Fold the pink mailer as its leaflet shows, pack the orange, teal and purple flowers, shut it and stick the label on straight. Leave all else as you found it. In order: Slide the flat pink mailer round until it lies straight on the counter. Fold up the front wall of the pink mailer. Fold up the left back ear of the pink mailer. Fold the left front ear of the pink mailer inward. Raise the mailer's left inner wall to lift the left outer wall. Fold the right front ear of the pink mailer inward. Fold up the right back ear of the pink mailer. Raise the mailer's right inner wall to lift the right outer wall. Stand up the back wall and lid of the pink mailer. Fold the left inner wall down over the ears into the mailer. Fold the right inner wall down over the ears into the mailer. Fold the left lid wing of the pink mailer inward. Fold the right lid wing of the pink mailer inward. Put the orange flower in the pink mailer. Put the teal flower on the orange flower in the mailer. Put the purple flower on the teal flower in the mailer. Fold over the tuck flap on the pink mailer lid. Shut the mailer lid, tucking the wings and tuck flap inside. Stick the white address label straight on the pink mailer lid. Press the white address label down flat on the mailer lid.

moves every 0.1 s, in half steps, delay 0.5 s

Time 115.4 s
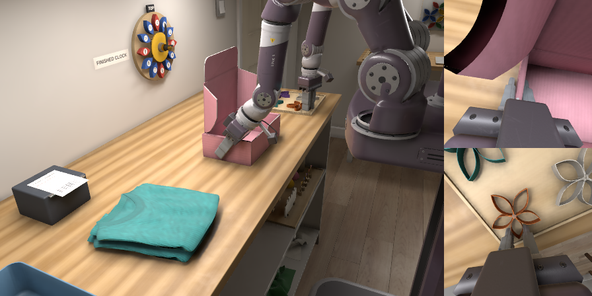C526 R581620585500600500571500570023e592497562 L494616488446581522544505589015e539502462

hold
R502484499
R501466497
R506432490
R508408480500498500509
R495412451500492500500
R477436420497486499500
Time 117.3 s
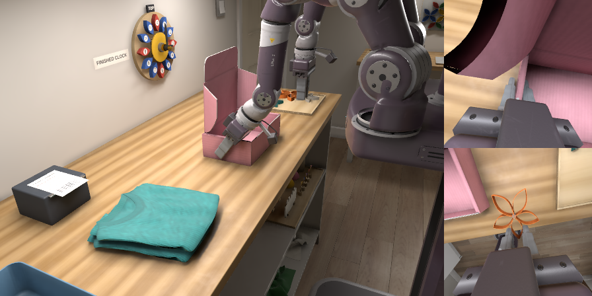C526 R563594540500600501544499590022e590473526 L494616488446581522544505589015e539502462

R400510443499484503509
R407512453499492503500
R438508471
R478502488
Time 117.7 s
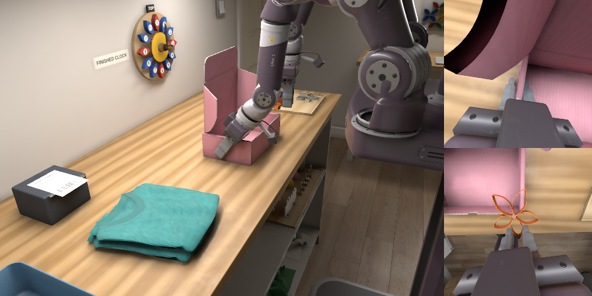C526 R547594521501600501528499596022e582475515 L494616488446581522544505590015e539502462

hold
hold
hold
hold
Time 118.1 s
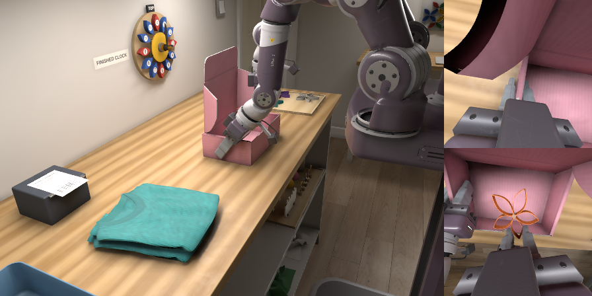C526 R527596510501600501518499598021e570482509 L494616488446581522544505590015e539502462

R501500497500500500509
R499504498
R488528506
R477554512
R482570509
R495572503
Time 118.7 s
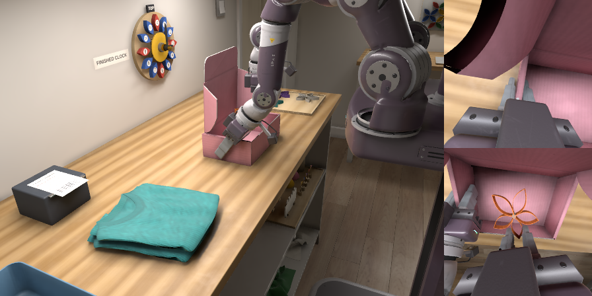C526 R526596510500600500518500598021e569484508 L494616488446581522544505590015e539502462

R502562499501498502500
R502552499
R502540499500498500509
R502530499500500500515
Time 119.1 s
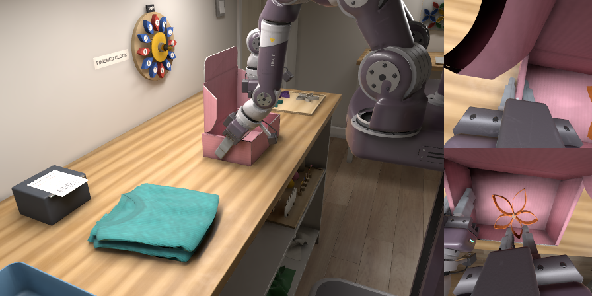C526 R523602511500600500518500598021e564488509 L494616488446581522544505590015e539502462

R502516499
hold
R500498500
hold
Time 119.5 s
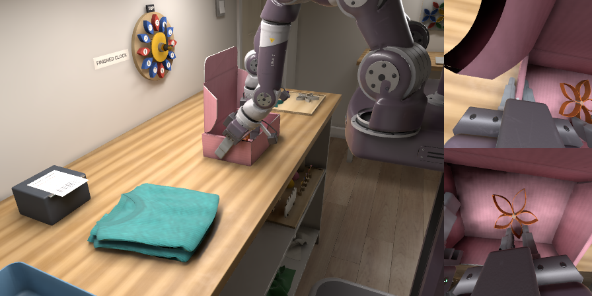C526 R522616511500600500517500598021e557498509 L494616488446581522544505590015e539502462

hold
hold
R502450499
R504400498
